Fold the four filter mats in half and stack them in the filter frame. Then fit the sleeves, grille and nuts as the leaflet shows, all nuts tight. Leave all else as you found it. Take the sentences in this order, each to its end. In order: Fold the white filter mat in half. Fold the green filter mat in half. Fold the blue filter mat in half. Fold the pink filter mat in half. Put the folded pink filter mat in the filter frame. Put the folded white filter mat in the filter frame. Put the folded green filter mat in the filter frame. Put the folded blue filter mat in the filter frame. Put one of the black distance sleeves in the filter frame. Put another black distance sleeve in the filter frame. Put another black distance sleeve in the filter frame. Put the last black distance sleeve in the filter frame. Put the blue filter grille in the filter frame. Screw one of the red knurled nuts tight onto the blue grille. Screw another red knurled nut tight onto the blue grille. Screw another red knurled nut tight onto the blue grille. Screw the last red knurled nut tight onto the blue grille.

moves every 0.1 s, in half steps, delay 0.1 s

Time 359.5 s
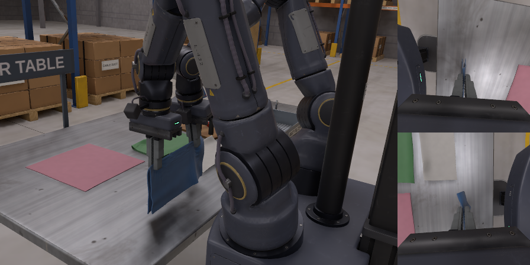C519 R502591485514597520586498450005e551488500 L479592446501600499414501550004e499484388

R489516509498500494500 L488516507496500495500
R487516510495500494500 L486516508496500495500
R485516510495500494500 L483516508495500494500
R483516511497500492500 L482514509495500491500
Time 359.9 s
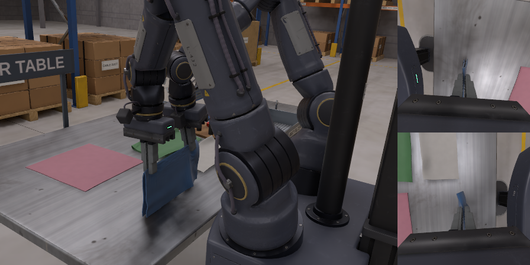C519 R499595487518597518586493450005e546490501 L476595448505600497414506550004e494485393

R481514512495500491500 L480514510495500491500
R478514515494500489500 L479514512495500491500
R478514515494500489500 L479514512493500491500
R478514515494500489500 L477514513491500489500
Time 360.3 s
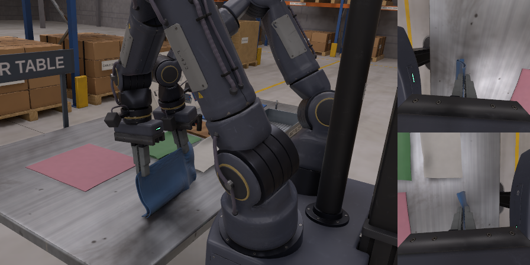C519 R494598489524596514586486450005e539494503 L472599450512599493414513550004e488488399

R478516515494500489500 L477514513493500488500
R478516515493500488500 L477516513493500488500
R480518513493500488500 L479518512494500489500
R481518512493500488500 L479520512493500491500
